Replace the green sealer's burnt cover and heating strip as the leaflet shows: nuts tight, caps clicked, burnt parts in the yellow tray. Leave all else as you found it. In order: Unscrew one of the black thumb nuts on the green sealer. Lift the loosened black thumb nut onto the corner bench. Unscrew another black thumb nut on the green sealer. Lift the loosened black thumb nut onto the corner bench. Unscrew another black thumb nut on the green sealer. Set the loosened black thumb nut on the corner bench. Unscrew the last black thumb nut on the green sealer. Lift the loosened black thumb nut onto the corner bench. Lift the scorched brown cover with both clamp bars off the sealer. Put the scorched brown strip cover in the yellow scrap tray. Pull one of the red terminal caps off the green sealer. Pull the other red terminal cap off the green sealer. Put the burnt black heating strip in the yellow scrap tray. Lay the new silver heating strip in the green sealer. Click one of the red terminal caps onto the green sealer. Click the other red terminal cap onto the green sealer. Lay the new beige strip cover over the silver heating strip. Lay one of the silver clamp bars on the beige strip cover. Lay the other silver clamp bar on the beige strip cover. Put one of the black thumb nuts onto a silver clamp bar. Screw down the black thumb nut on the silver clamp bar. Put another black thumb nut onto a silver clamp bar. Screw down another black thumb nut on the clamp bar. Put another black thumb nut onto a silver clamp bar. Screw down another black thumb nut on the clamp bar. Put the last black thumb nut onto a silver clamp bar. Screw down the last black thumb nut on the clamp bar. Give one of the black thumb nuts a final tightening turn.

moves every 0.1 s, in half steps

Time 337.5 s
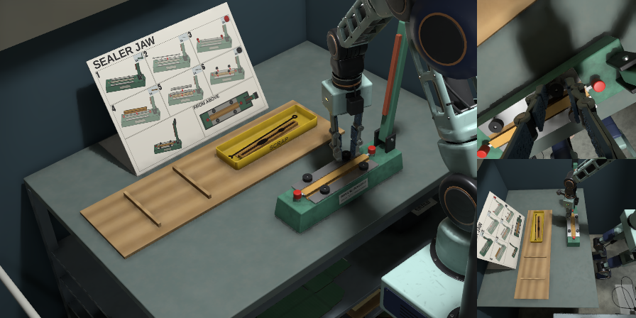C538 R543769593500600500589500545030e564640531

R500500500500386500500
R500500500498386499500
R500500500498388499500
R500500500500386500500
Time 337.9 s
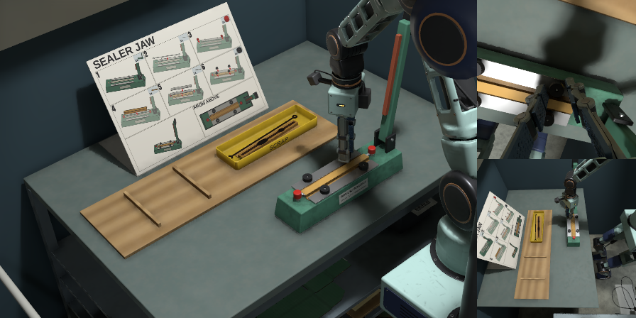C538 R543768593501600500525500597030e570640534

R500500500500402500482
R500500500500480500500
R500500500499566502500e480500492
R501500498500608500500
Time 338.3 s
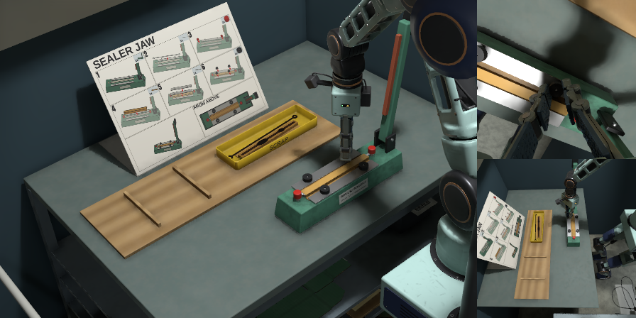C538 R543768593500600500528500596020e570640534

R500500500500616500500
R500500500500616500500
R500500500500614500490
R500500500500612500500
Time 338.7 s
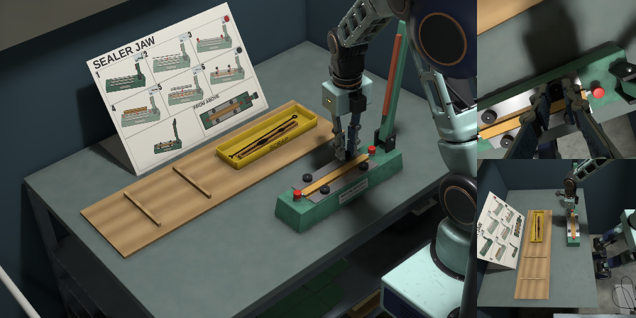C538 R543768593500600500592500540019e565640532

R500500500500614500500
R500500500500614500500
R500500500500614500500
R500500500500612500500
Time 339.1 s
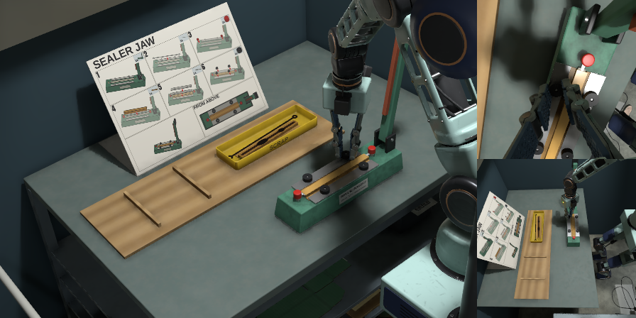C538 R543769593500600499594500466019e559641529

R501498498500612500500
R501498498500614500500
R501498498500614500500
R501498498501614498500
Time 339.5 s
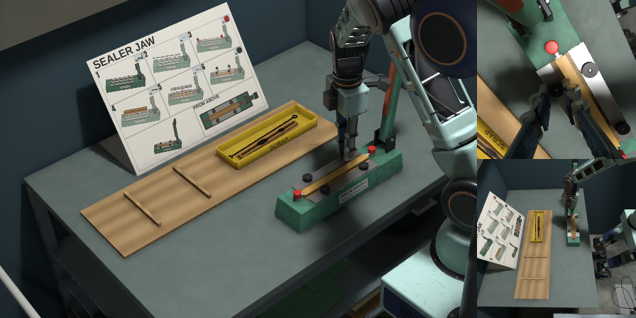C538 R543769593500600499527499404019e553642527

R501498498501614498500
R501498498501616498500
R501498498500614500500
R501498498500612500500
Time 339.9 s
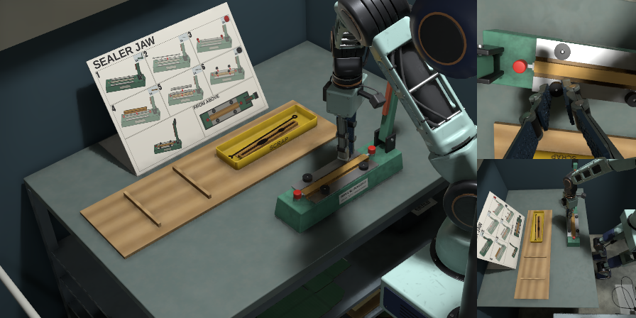C538 R543769593500600500453499412019e546645524

R501498498500606500500
R501498498501566498500
hold
hold
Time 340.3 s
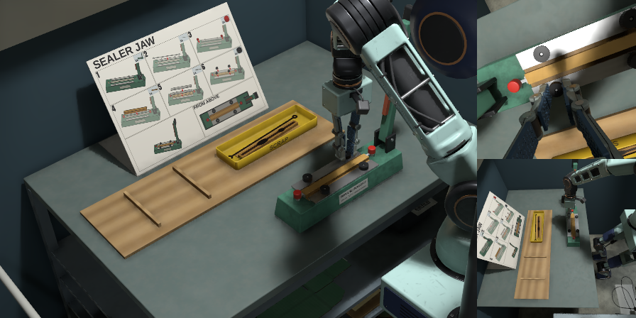C538 R543769593500600500416500446019e541647522

hold
R501498498500452500510
R501498498500404500500
R501498498500386500500
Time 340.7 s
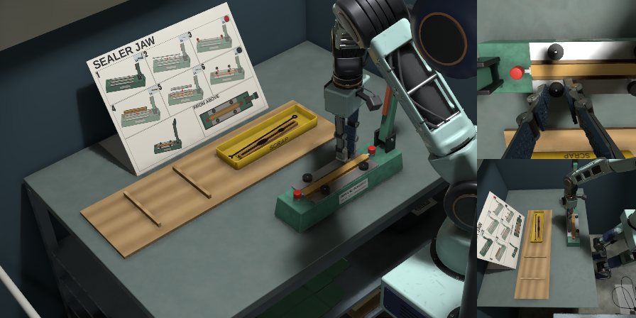C538 R543768593500600500448500415030e545645523

R500500500501386498500
R499500502501384498500
R500500500498386499500
R500500500498386499500
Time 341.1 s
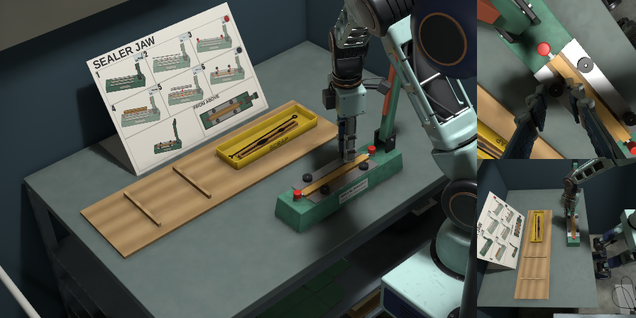C538 R543769593501600499532499405029e552642526

R500500500500386500500
R500498500499388502500
R500500500499386502500
R499500502500388500500
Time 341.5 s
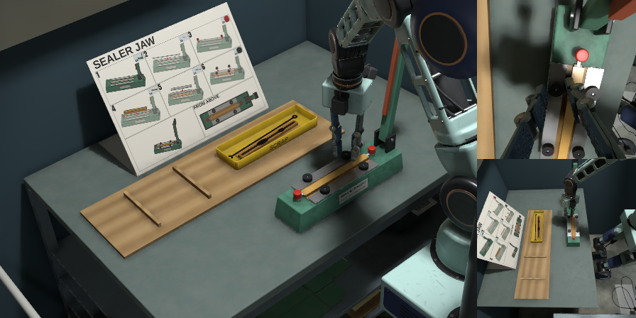C538 R543768593500600500592500461029e559641529

R500500500500386500500
R500500500500386500500
R500500500498386499500e518498509
R500500500498386499500
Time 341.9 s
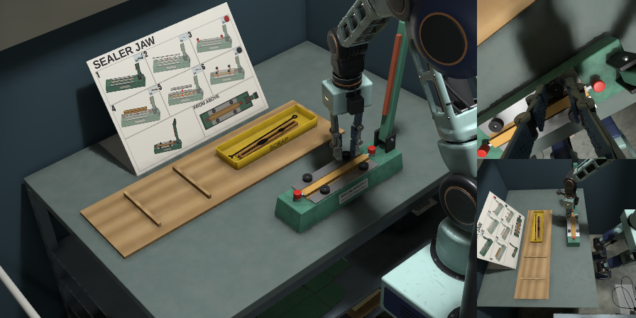C538 R543768593500600499590500544029e564640531

R500500500500388500500
R502500501500386500500
R501500498500386500500
R498500499500386500500
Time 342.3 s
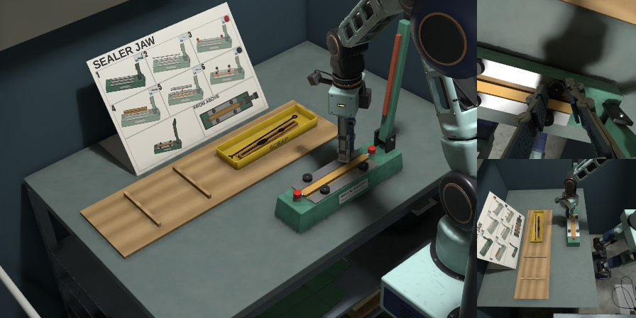C538 R543768593500600500524500597029e569640534

R500500500500402500483
R500500500500484500500
R500500500500568500500
R498500499500606500500
